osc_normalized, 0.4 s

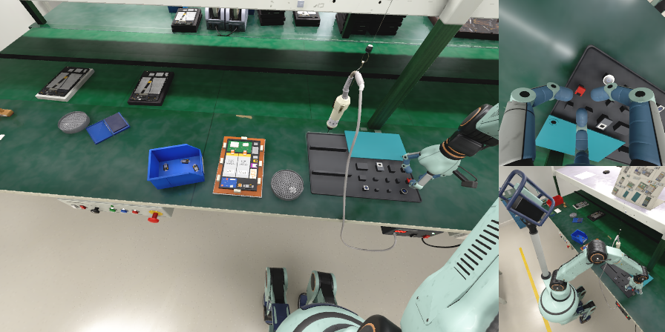R 422 -298 39, 0 0 -100, 1 100 0, 31, tips 0 -23 133, 20 11 132, -21 12 132. Base. Head 5 58. Camera 50 216 636, 53 5 -85, 9 -100 0

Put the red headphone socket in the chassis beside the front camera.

[0.000, -0.002, -0.007, 0.000, 0.000, 0.000, 0.57, 0.000, 0.000, 0.000, 0.000, 0.000, 0.000, 0.000, 0.000, 0.000, 0.000, 0.000, 0.000, 0.000, 0.000]
